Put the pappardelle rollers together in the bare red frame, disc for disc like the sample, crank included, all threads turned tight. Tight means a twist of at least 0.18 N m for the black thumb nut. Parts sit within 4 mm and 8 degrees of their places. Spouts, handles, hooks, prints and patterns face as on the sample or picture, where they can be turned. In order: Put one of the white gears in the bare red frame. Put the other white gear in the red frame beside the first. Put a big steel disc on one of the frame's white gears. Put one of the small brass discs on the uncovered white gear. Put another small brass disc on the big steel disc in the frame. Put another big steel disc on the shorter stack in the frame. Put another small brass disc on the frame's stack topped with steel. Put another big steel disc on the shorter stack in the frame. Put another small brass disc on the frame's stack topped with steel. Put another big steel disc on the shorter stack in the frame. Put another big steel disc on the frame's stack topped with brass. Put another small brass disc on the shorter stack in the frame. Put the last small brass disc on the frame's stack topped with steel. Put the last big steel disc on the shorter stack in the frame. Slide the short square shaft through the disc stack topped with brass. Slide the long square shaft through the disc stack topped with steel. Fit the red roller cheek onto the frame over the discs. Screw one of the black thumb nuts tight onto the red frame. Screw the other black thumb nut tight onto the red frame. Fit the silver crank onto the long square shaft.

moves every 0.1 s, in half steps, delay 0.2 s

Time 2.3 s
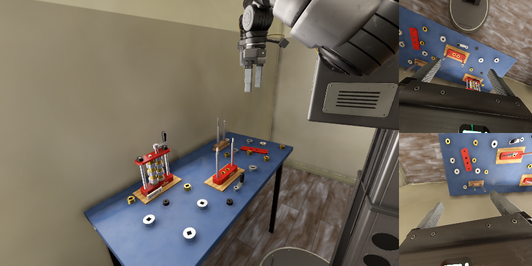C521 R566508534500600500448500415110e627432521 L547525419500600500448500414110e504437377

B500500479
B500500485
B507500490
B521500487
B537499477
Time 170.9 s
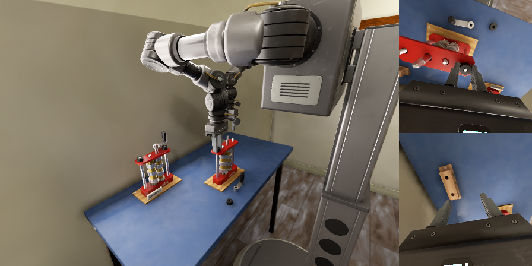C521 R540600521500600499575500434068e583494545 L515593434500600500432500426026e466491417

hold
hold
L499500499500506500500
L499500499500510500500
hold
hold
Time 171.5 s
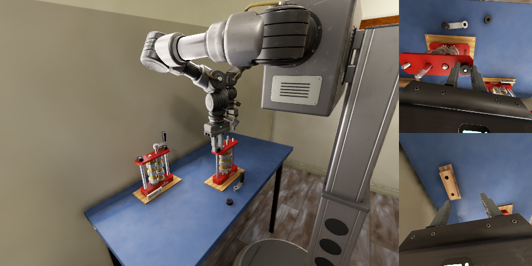C521 R540600521500600499575500434068e583494545 L515593434500600500422500437026e466491417

hold
L499500499500504500518
hold
hold
hold
hold
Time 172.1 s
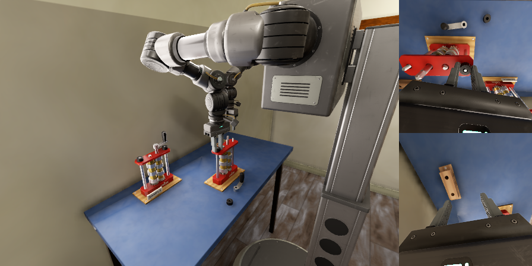C521 R540600521500600499575500434068e583494545 L515593434500600500420500440029e466491417

hold
L500490500
L500476500
L501464490500486500500
L505462472500464500500
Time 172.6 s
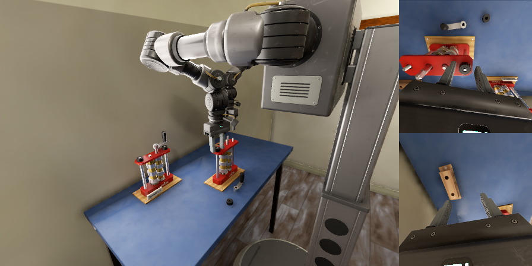C521 R540600521500600499575500434068e583494545 L515591434500600500419500441044e466491417

L507468452500440500500e498472493
L508482442500420500500e498480496
L508498442499410499500
L510512449499404499500
L510532457499400499500
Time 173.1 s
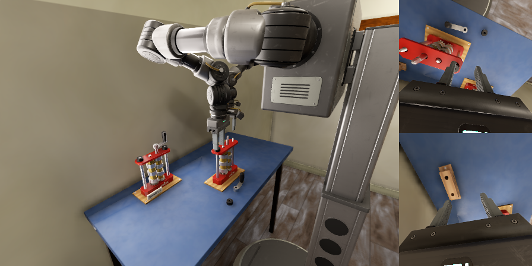C521 R540600521500600499575500434068e583494545 L516584425500600501453500412044e465484416

L510544466500394500500e505544510
L512554470499392501500
L513558468499390501500e503572503
L513562466500390500500e497592480
L512566461500392500500e496594472
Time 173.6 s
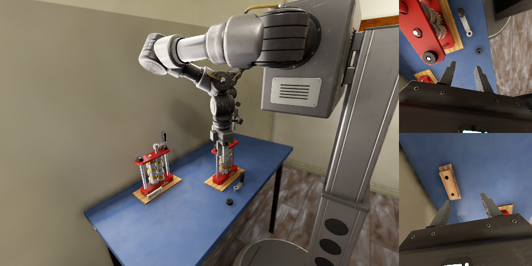C521 R540600521500600499575500434068e583494545 L519594415500600500539500408044e465493417

L512566459500392500500e495600459
L513566460500392500500e497596453
L513568463500394500500e500590448
L512574467501396501500e502594433
L511576474500412500500e506590426
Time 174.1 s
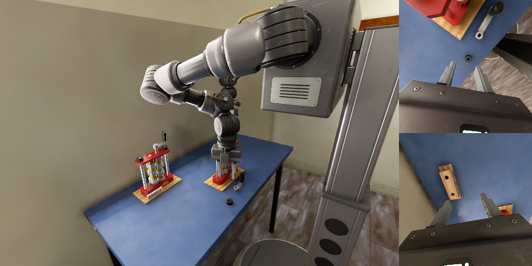C521 R540600521500600499575500434068e583494545 L522610406500600500597499477044e464516409

L508572483500438500500e507576432
L504558490500466500500e507558440
L501538496501486501500e506542453
L501520499e502526469
hold
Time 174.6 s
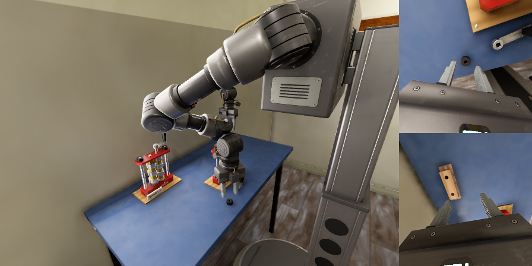C521 R540600521500600499575500434068e583494545 L524627401500600500594500533044e465536393

L500500500500500500500
hold
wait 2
L501512501e499514501
L500526503e501522493
L500534500e502522486
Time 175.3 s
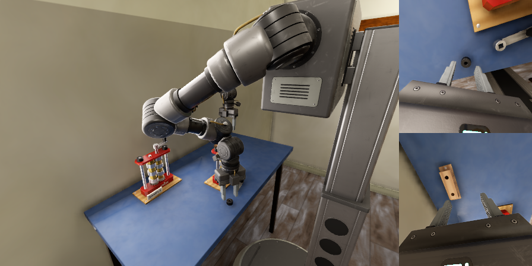C521 R540600521500600499575500434068e583494545 L524629400500600500594500534044e466539389

L499530501e504516482
L501522499
L500514500
hold
hold
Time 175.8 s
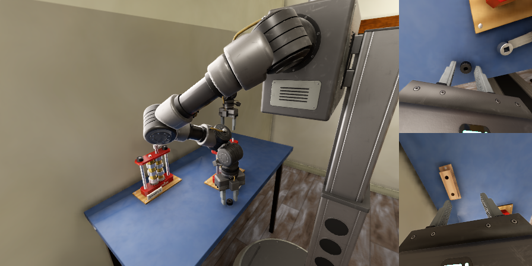C521 R540600521500600499575500434068e584495545 L524636401500600500594500534044e467544386

hold
L500500500500500500471
hold
hold
hold
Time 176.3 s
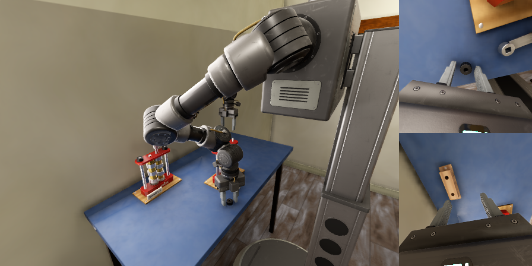C521 R540600521500600499575500434068e584495545 L524636401500600500594500533030e467544386

L501496499
L501482499
L502464504500494500500
L511440521500472500500
L521422539500446500500e511452599
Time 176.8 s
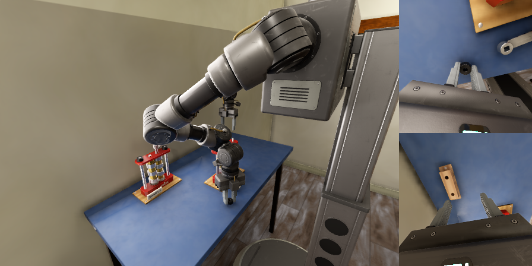C521 R540600521500600499575500434068e584495545 L524634401500600500594500534026e467544386

L528416554500422500500e524426635
L532420563497410500500e537402653
L533424564497404500500e544400637
L533422564497400500500e547402613
L534422566500398500500e551394598
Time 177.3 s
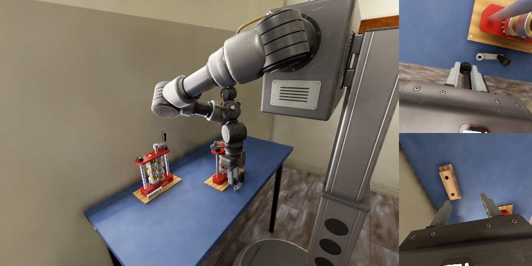C521 R540600521500600499575500434068e584494545 L530616412500600500562500579026e470530411

L535424568500398500500e551390583
L536428575500402500500e547402564
L535432582499404499500e538420541
L529440588500406500500e528430532
L522450587500408500500
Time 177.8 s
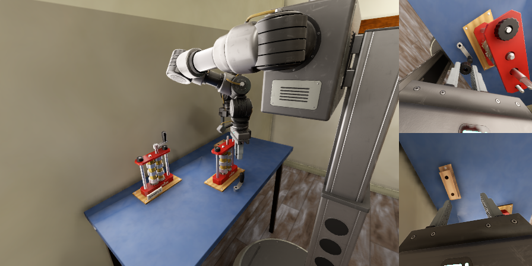C521 R540600521500600499575500434068e584494545 L538597430500600500481500598026e483504434

L512458583500406500500
L502464579501402499500
L489472570501402499500
L479482557500406500500
L473494543500418500500
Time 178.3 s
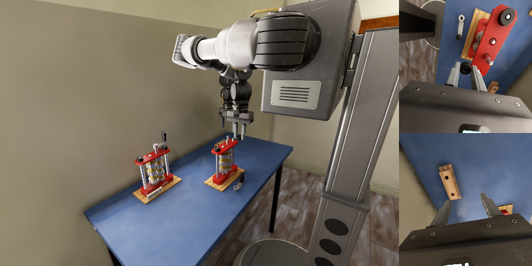C521 R540600521500600499575500434068e584494545 L542584452500600500411500545026e488490439

L474504530501432501500e490502493
L482514516501456501500
L492516506500480500500
L497512500
L500504500500500500500
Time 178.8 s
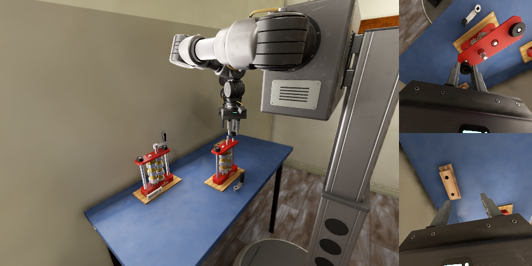C521 R540600521500600499575500434068e584494545 L537585459500600500400500497026e486491438

hold
L501500499
hold
hold
hold
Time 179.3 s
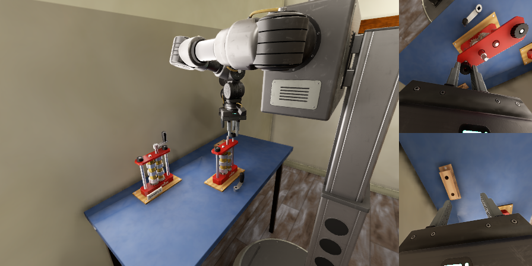C521 R540600521500600499575500434068e584494545 L537586459500600500400500497026e486492438

L500502500
L499504499
L499508499
L500512500
L500514500
L500512500
L500512500
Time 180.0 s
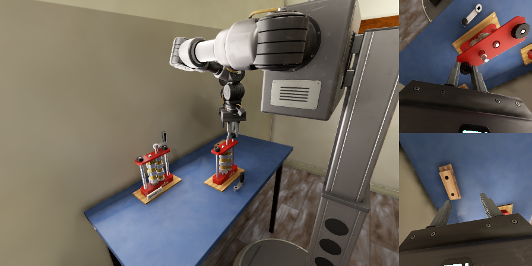C521 R540600521500600499575500434068e584494545 L536588459500600500400500497026e486493438

L500512500
L500510500
L500508500
hold
hold
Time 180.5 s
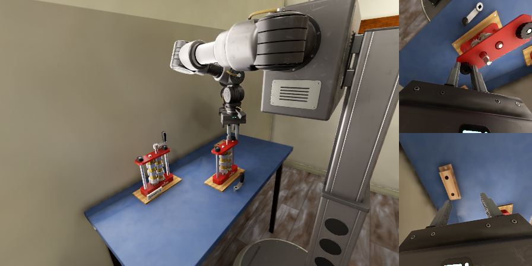C521 R540600521500600499575500434068e584494545 L537591459500600500400500497026e486496438

hold
L499504499500546500500
L499504499500590500500
L499504499501616501500e510480507
L499504499500618500500
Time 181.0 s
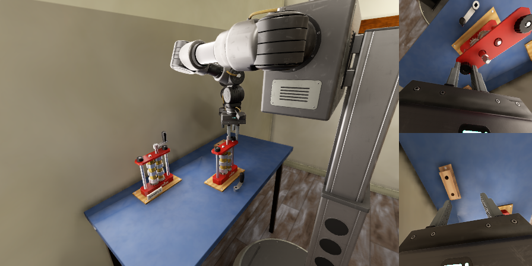C521 R540600521500600499575500434068e584494545 L537591459500600500401500515026e486496438

L499504499500620500500
L499504499500620500500e510480507
L500504497500620500500
L500504497500620500500
L500502497500620500500e509478505
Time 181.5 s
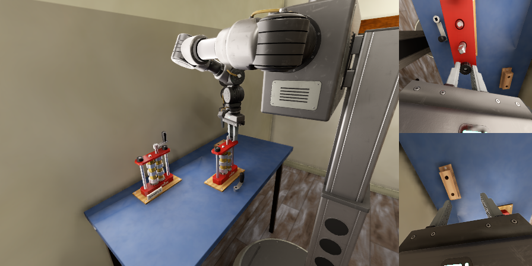C521 R540600521500600499575500434068e584495545 L537591459500600500461500592026e488491439

L500502497500620500500e507490504
L500502497500620500500e500504500
L500502497501620499500
L500502497501620499500
L500502497500620500500e500504500
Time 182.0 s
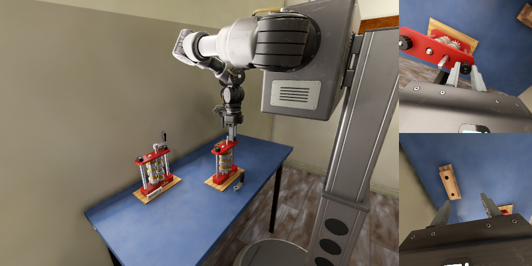C521 R540600521500600499575500434068e584495545 L537591460500600500558500581026e490487440

L500502497500618500500
L500502497500620500500
L500502497500620500500e494508497
L500502497500620500500
L498502496500618500500
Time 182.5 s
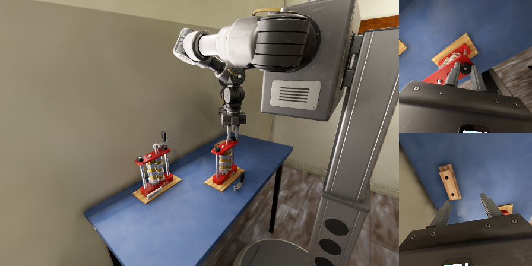C521 R540600521500600499575500434068e584495545 L537591460500600500600500492026e491486441

L498500496500620500500e500498500
L498500496500618500500
L498500496500618500500
L497500497500620500500e499502499
L497500497500618500500e493508496
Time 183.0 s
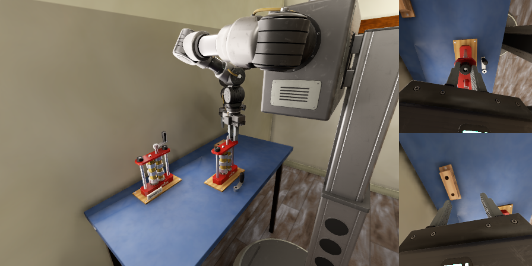C521 R540600521500600499575500434068e584494545 L537591460500600500546500411026e490487440

L497500497500618500500
L499500499500618500500
L499500499500618500500
L499500499500610500500
L499500499500574500500
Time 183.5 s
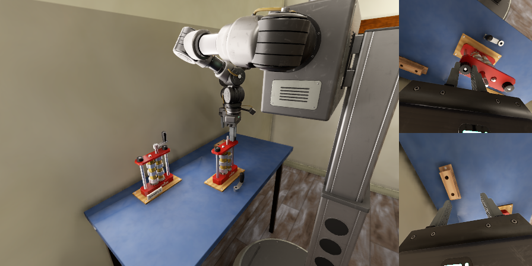C521 R540600521500600499575500434068e584494545 L537591459500600500447500415026e491486441

hold
hold
hold
L499500499500500500510
hold
hold
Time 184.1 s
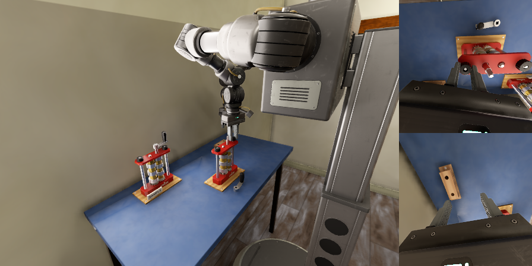C521 R540600521500600499575500434068e584495545 L537591459500600500417500444026e492483441

hold
L500500500500474500500
L500500500500428500500
L500500500500390500500
L500500500500376500500
